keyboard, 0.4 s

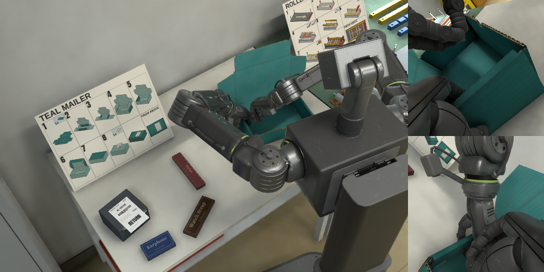R 129 1272 1145, -6 99 -11, -74 3 67, 0, tips 13 39 101, 17 47 104, 3 50 104, -11 51 103, -23 53 92. L 75 1361 1187, 0 100 0, -92 0 -39, 4, tips 12 -33 102, 17 -50 104, 4 -51 104, -10 -52 101, -24 -52 92. Base. Camera 1391, -4 76 65, 100 5 0

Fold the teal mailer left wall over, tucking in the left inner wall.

R> a10 f3 s6 e1 z8 thumb -3 -25 11 index 1 10 4 middle 0 3 3 L> a1 x4 thumb 1 -6 -4 index 0 3 -2 middle 0 3 -1 ring 0 2 0
